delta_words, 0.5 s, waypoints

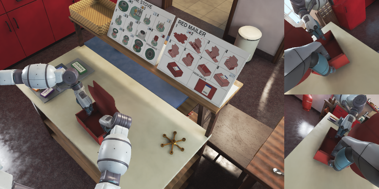R -193 1241 774, 0 100 1, -63 -1 78, 0, tips 23 47 152, 26 70 154, 9 56 79. L -340 1261 935, 2 100 1, -71 1 70, 1, tips 21 -43 154, 25 -71 152, 9 -57 77. Base. Camera 1302, 0 76 65, 100 0 0

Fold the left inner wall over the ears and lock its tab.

R down 7 near 1 tipaway 0t504524491i503473487m500500500 L left 3 down 2 away 1 tipnear 4 tipright 2 close 1t504465486i503518493m500502503 B500500500
